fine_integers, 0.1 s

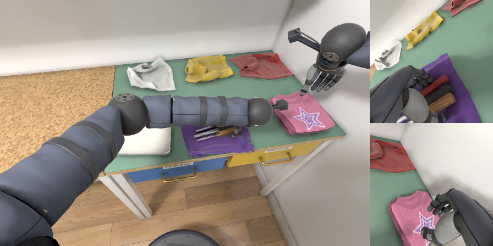R 601 -349 958, 0 0 -100, 73 -68 0, 35, tips 15 22 124, 21 71 126, 4 72 125, -12 72 122, -27 74 109. L 538 -119 818, 1 0 -100, -92 -38 -1, 74, tips 15 -2 124, 21 -91 125, 4 -91 125, -12 -92 121, -27 -92 108. Base. Head 5 52. Camera 125 6 1343, 61 5 -79, 9 -100 0
60073,-34912,95800,28767,12584,-19,3465,1533,2187,12409,2106,7137,12586,369,7167,12525,-1224,7150,12164,-2750,7367,10941,53784,-11945,81801,-26061,17408,-134,7399,1512,-224,12435,2099,-9111,12545,441,-9134,12517,-1245,-9175,12139,-2738,-9190,10825,0,0,0,863,9064

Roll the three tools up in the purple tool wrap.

60059,-34912,95803,28768,12584,-20,3517,1537,2109,12393,2078,7084,12567,370,7173,12522,-1221,7156,12161,-2751,7353,10910,53788,-11942,81812,-26060,17408,-134,5156,1510,-1458,12435,2100,-7914,12546,441,-7887,12519,-1246,-7883,12140,-2747,-7985,10922,-5,0,-4,854,9059
